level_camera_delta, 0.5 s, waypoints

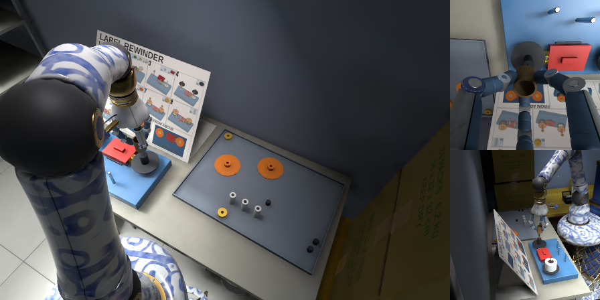R -211 595 483, 1 100 0, -54 1 84, 25, tips 0 -21 146, 18 11 146, -18 9 146. Camera 756, 3 79 61, 100 -4 0

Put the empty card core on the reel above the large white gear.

R495529505501499500486t500512495i486491492m515490492
